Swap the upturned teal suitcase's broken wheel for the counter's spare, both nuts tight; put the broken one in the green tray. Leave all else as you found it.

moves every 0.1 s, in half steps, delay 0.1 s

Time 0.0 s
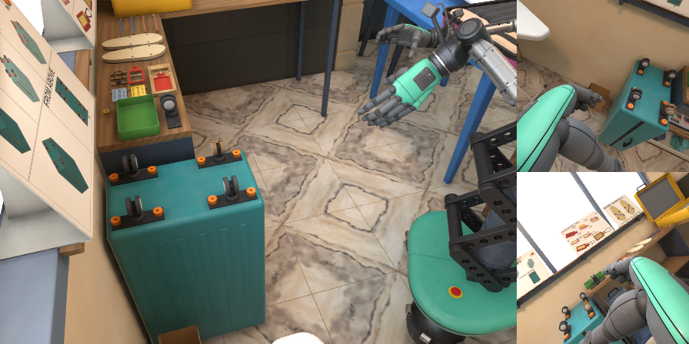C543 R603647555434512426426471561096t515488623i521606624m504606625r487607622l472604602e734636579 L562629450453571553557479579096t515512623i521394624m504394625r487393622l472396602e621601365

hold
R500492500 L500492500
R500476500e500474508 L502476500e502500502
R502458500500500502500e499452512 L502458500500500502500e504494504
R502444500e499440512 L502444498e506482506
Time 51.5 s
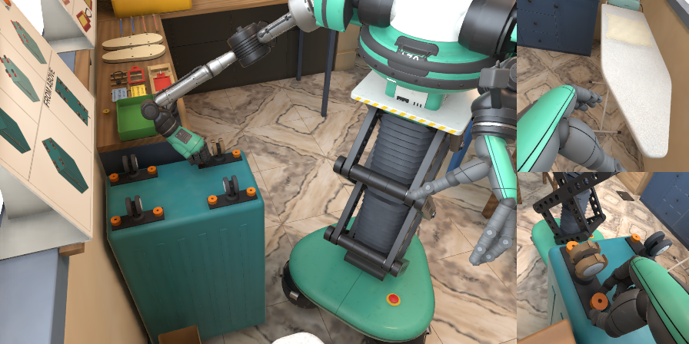C543 R450707491516597520580500440013t516527624i515566625m506544572r490540563l479539556e489629521 L563614345433571477449479584096t515512623i521394624m504394625r487393622l472396602e663596369

R496500502500628502500t500498500i500502500
R498500504498628500500
R500500506498628500500i500502500m500500501r500500502l500500501
R502500508498630502500i500501500m500499503r500501503l500501504
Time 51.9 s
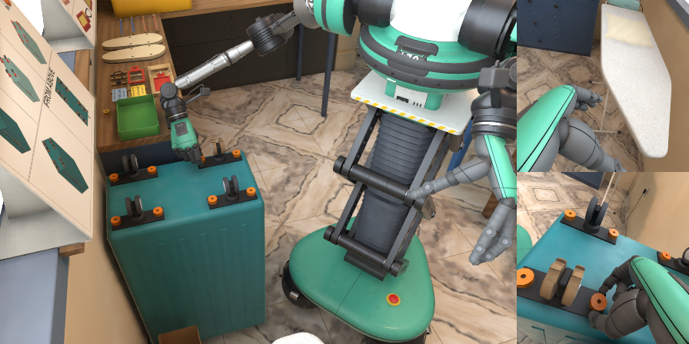C543 R450707490526597502506501400016t515525624i515568625m506544572r490540563l479539556e501630539 L563614346433571477449479584096t515512623i521394624m504394625r487393622l472396602e663596369

R502498506498600502500t500504500i500496500e595502562
R500496504498550502500
hold
Rt499503500i500496500
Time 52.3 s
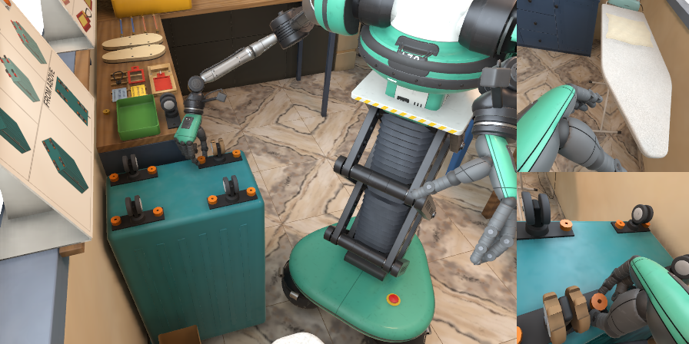C543 R450707491522597488452500412012t516527624i515565625m506543574r490541566l479539560e518631552 L563614346433571477449479583096t515512623i521394624m504394625r487393622l472396602e663596369

Rt499499500i500496500
Ri500498500
R502500500t500505499i500496499m500500499l500500499
Rt501511498i502490497m500500497r500500497l500500497
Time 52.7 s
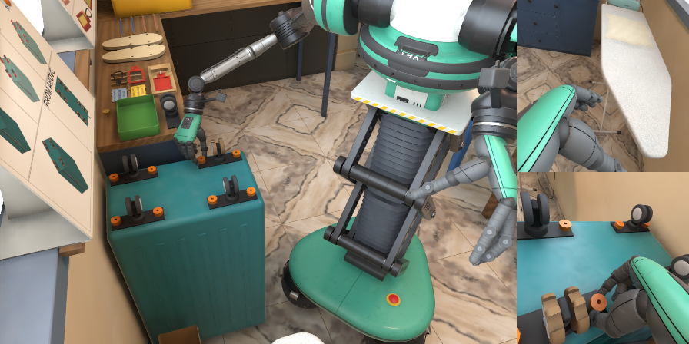C543 R450707491522597488452500412012t515526624i515564626m506543574r490541566l479539560e518631552 L563614346433571477449479584096t515512623i521394624m504394625r487393622l472396602e663596369

Rt501515496i502486495
R500502498500470500500m500500497l501500497
R500502496500422500500t501514496i502486495m500500497r499500497l501501498
R500500494502386500500m500500497l501501498
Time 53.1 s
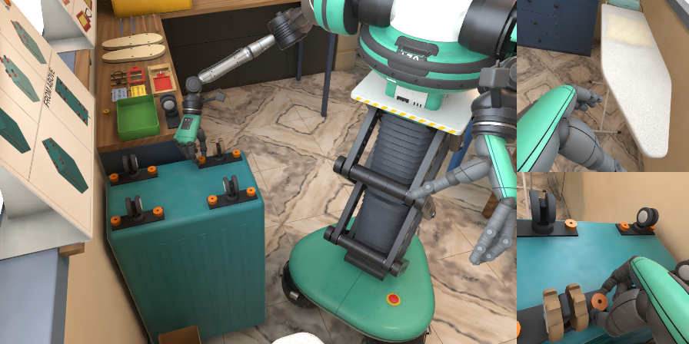C543 R450707491523597491465500406009t515529624i515562625m506543571r491541563l479540556e517631551 L563614346433571477449479584096t515512623i521394624m504394625r487393622l472396602e663596369

R500500496502374498500m500500497r500500497l500500498
R502498498502374498500i502487496m500500497r500501497l500500498
R502498498500374498500
R504498500500374500500m500500497r500501497l500501498
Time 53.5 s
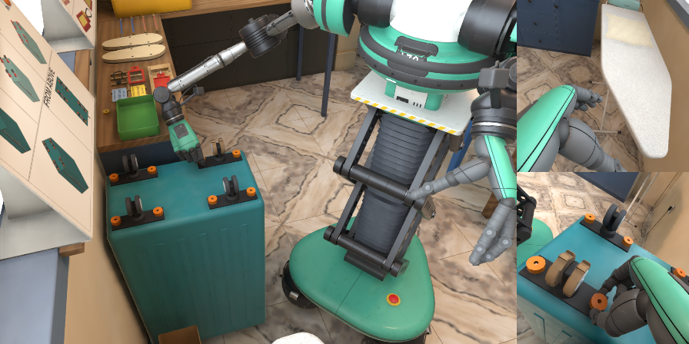C543 R450708490523597510539500408009t516529624i516562625m506544568r490541560l479540554e496629535 L563614345434571477449479583096t515512623i521394624m504394625r487393622l472396602e663596369

R504498500502374500500i502487496
R502500500502404500500t500506499i501493499m500500499r500500499
R500500500502452500500t501499500i500499500m500500502r500500501l500499501
R498500502500518500500t501498500i500500499m500500502
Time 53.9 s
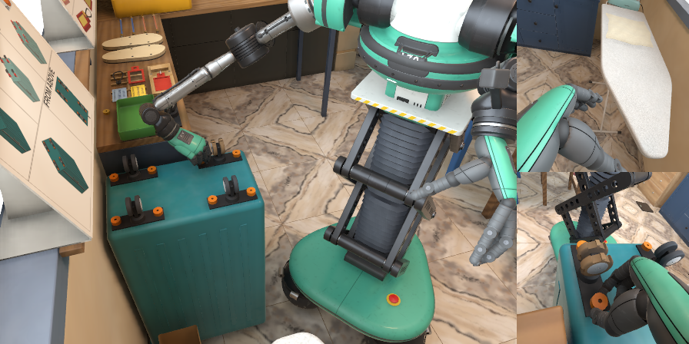C543 R450707490508597524595500469009t515530624i515565626m506544565r490542557l478541552e488628519 L563614345434571477449479583096t515512623i521394624m504394625r487393622l472396602e663596369

R498502504500578500500t500497500i500500499
R496502504500616500500t500497500i500501499
R496500502498628502500t500497500i500502500
R496500502498630502500
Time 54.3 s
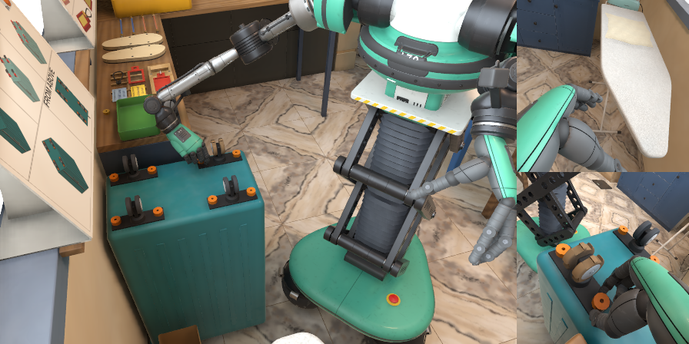C543 R450708491520596518566500425014t515527624i515567625m507544567r490542558l478540553e490629525 L563614346433571477449479584096t515512623i521394624m504394625r487393622l472396602e663596369

R496498502498632502500i500502500m500500501r500500501l501500501
R498498504498632502500m500500502r500500502
R498498506498632502500m500499506r500499507l501499506
R498496506496600502500t500504500i500496500m500500506r500499507e591500562
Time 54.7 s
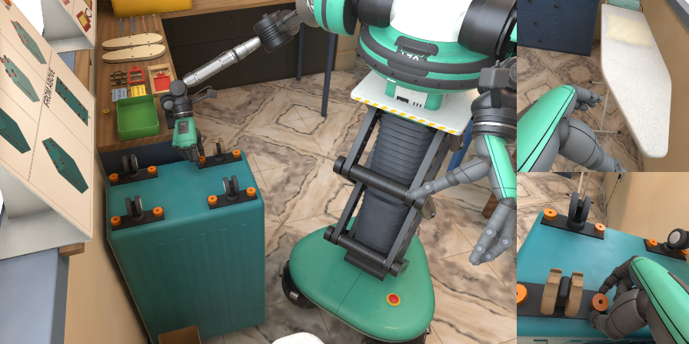C543 R451708490525597497484501401016t515525624i515569625m507543568r490541560l479540554e506630545 L563614346433571477449479584096t515512623i521394624m504394625r487393622l472396602e663596369

R498494504496552502500i500497501
Ri500496500
Rt500498500i500495500
Rt500498500i500494500
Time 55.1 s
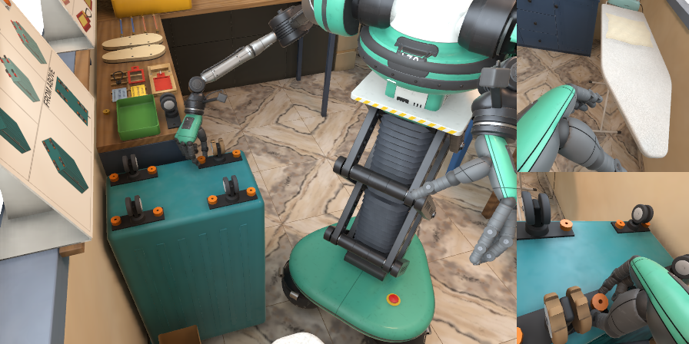C543 R450707491522597488452500412012t515527624i515566625m507543574r490540566l479539559e518630553 L563614346433571477449479584096t515512623i521394624m504394625r487393622l472396602e663596369

R500498500500500500500i500497500
R500500500500468500500t501506499i501496498r500500499
R500502498502420500500t501511498i502492497m500500497r500500497l500500498
R498500496502386500500t500509498i501492497l501500497
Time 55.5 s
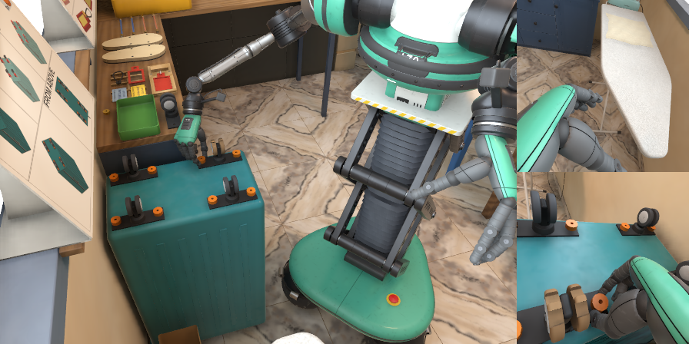C543 R450707491524597491465500406011t515527624i515563625m507544574r490540566l479539559e516630552 L563614346433571477449479583096t515512623i521394624m504394625r487393622l472396602e663596368

R498498496502376498500m500500497r500500497
R500496496500374498500t499508498i501491497m500500497r500500497l501500497
R500496498500374498500t499509498i501490497m500500497
R502496498502374500500t499510498i502489497m500500497r500500497l500500498
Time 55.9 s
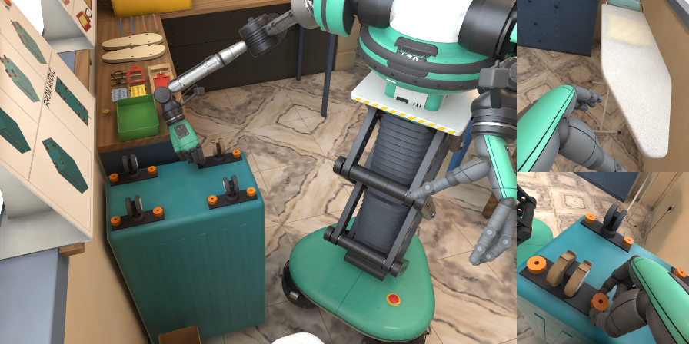C543 R451708490522597512549500413010t516528624i515563625m507544570r491540562l480539556e496629536 L563614346434571477449479583096t515512623i521394624m504394625r487393622l472396602e663596368

R502496498502372500500t499511497i502487496l500500498
R500496500502402500500t500505499i501494499r500500499l500500499
R500498500502452500500t500499500i500499500m500500501r500500501l500500501
R498498500502518500500t500498500i500500499
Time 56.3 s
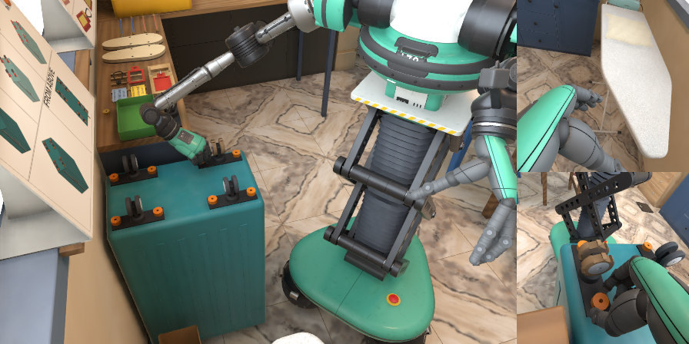C543 R450707491508597524595500469009t516530624i515565626m507544568r491540560l479539554e487628519 L563614345434571477449479583096t515512623i521394624m504394625r487393622l472396602e663596368

R498500502500578500500t500497500i500500499
R496502502500614500500t500497500i500501499m500500501
R496500504500626500500i500501500
R496500504500628502500
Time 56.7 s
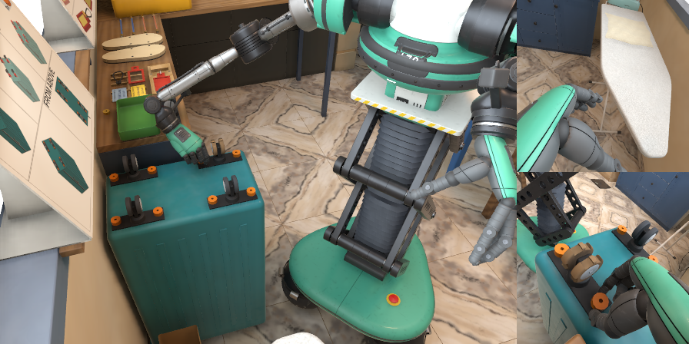C543 R450708491519597517566500425014t516526624i515567625m507544569r491540561l479539555e490629525 L563614346433571477449479584096t515512623i521394624m504394625r487393622l472396602e663596368

R498500504498628502500i500501500r500500501
R500500504498628502500i500501500m500500501l501500501
R502498506498628502500t499499501m499500505r499500504l500500504e612498589
R502496506498598502500t499504501i500497501r499500504l500500504
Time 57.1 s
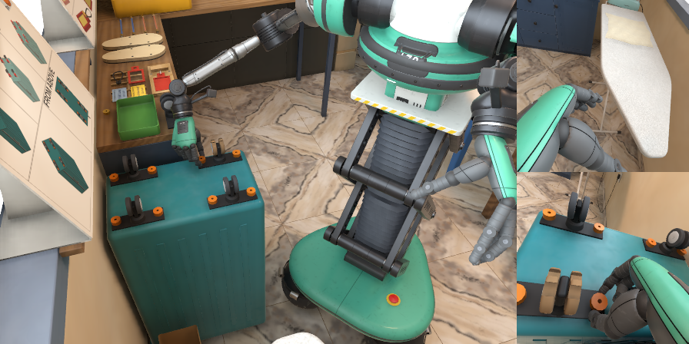C543 R450708491525597497483501401015t516525624i515568625m507544570r491540562l479539556e506629545 L563614346433571477449479584096t515512623i521394624m504394625r487393622l472396602e663596369

R500496502496550502500
Rt500506500i500496500
R500502498500502500500t500501500i500493500r500500501
hold
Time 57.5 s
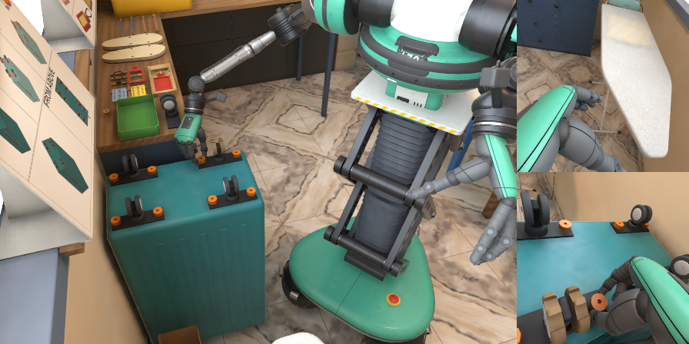C543 R450707491522597488452500412011t515528625i515565626m506544574r490540566l479539559e517629553 L563614346433571477449479583096t515512623i521394624m504394625r487393622l472396602e663596369

Rt500504499i500498499
Rt501511497i501494497m500500499r500500499l500500499
R500502502500488500500t502517496i502489496m500500497r500500497l500500497
R500502498500446500500t502518495i502486495l501500497
R500500494500402500500t501516495i502485495m500500497r500500497
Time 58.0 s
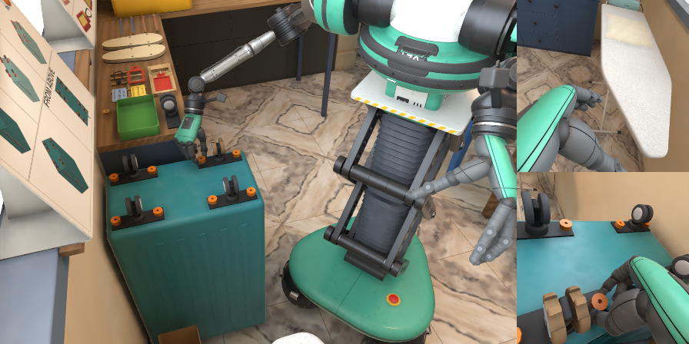C543 R450707491523597489454500411009t515529624i515564625m506544573r490540565l478539558e516629553 L563614346433571477449479584096t515512623i521394624m504394625r487393622l472396602e663596369

R500500492500378498500m500500497r500500497l501501497
R500498494502374498500m500500497
R502498496502372500500m500500497r500500497
R504498498502372500500t500516496m500500497r500501497l500500498
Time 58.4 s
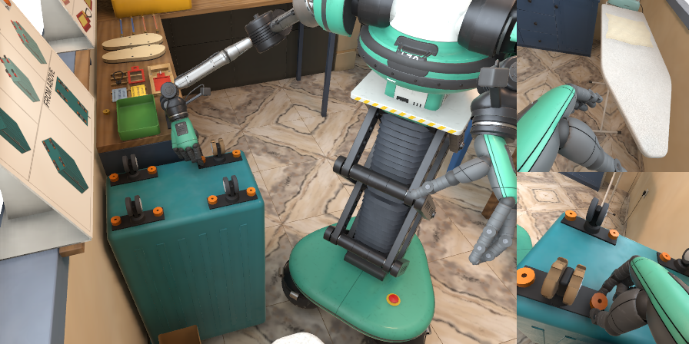C543 R450708490524597507528500404009t516529624i515563625m506544569r490540561l479540555e498628538 L563614346434571477449480583096t515512623i521394624m504394625r487393622l472396602e663596369

R504498500502372500500
R504498500502384500500t500511497i501490497r500500499l500500499
R502498500502428498500t501503499i501497499m500500501r500499501l500500501
R500498502502484498500t501499500i500499500
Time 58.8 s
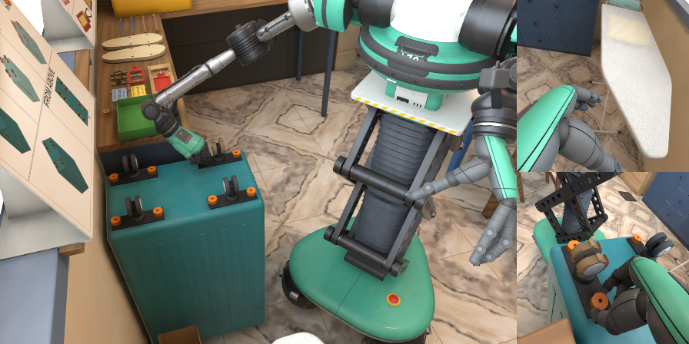C543 R450707490510597523591500459009t515530624i515564625m506544566r490541558l479540553e488628520 L563614345434571477449479583096t515512623i521394624m504394625r487393622l472396602e663596369

R498500502500550500500t501498500i500501500
R496500502500598502500t501497500i500501500
R496500504500624500500t501497500i500501500
R496500504498630500500t500496500i500502500
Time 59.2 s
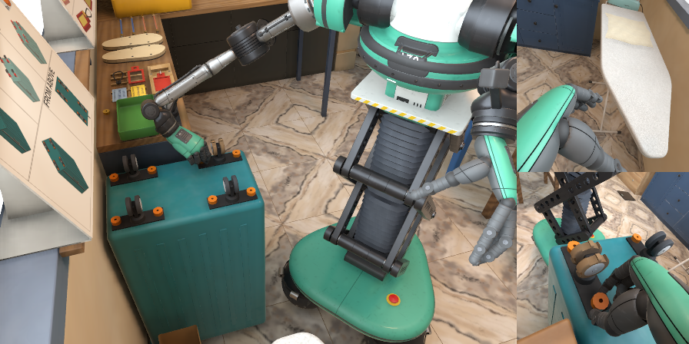C543 R450707491515597521581500441013t515528624i515567626m506544568r490540560l478540554e489628523 L563614345433571477449479584096t515512623i521394624m504394625r487393622l472396602e663596369

R496500502498630502500t500497500e575496611
R498500502498630502500m500500501r500500501l501500501
R500498504498630500500i500501500m500499503r500500502l501499502
R500496506496620500500t500504500i500496500m500499506r500501506l500499505
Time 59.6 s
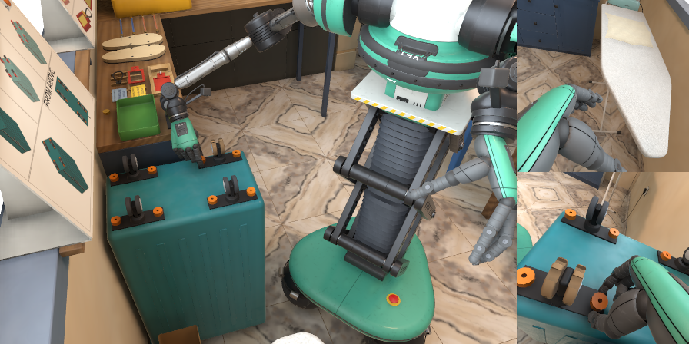C543 R450708490525597503506501400017t516524624i515568626m506544568r490540560l478540554e502628543 L563614346433571477449479584096t515512623i521394624m504394625r487393622l472396602e663596369

R498496504496576502500t500505500i500495500
Rt499505500i500494500
Rt499505500i500494500
Rt500503499i500496499
